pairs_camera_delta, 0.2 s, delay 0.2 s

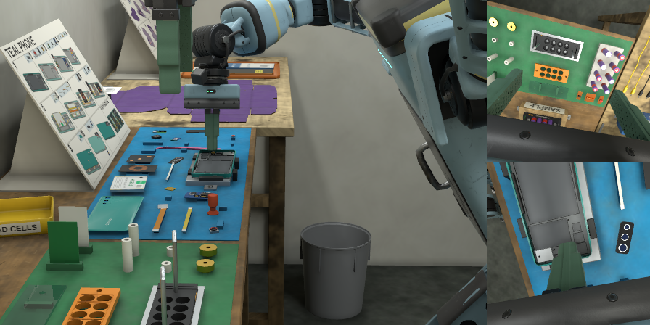R -64 -37 1618, 0 100 3, -100 -1 4, 0. L -71 -98 849, 0 96 29, -4 29 -95, 110. Base. Camera 477, 0 -96 -29

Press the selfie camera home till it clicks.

R: position x=+0 y=+13 z=+3 grip=+1 | L: position x=+0 y=+0 z=+0 | base forward=+0 left=+0 turn_left=+0.0
